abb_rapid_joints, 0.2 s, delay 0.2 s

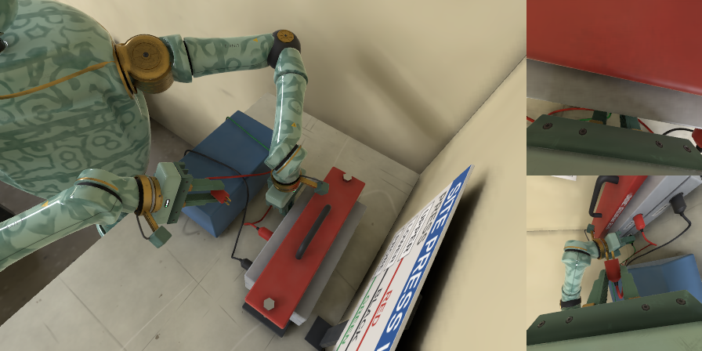R joints 88 -7 -78 88 -114 51 -116, 375 287 229, -4 86 -51, 24 -49 -84, 22. L joints 66 89 -70 116 104 -91 89, 387 463 49, 11 8 -99, 55 -84 -1, 19. Torso joints 322. Base. Camera 676 252 742, -49 23 -84, 38 93 3
T_ROB_R: MoveAbsJ [87.9,-7.4,-77.7,87.7,-114.0,51.2,-115.6], vmax, fine, tool0;
T_ROB_R: g_MoveTo 22.3;
T_ROB_L: MoveAbsJ [65.8,88.7,-70.4,115.8,104.0,-90.8,88.9], vmax, fine, tool0;
T_ROB_L: g_MoveTo 18.8;
Set_torso [322.2];
Set_base [0.0,0.0,0.0];

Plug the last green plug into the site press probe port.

T_ROB_R: MoveAbsJ [87.8,-7.7,-77.7,86.6,-113.3,51.2,-116.5], vmax, fine, tool0;
T_ROB_R: g_MoveTo 0.3;
T_ROB_L: MoveAbsJ [65.9,87.1,-70.0,112.7,103.5,-90.8,87.4], vmax, fine, tool0;
T_ROB_L: g_MoveTo 0.4;
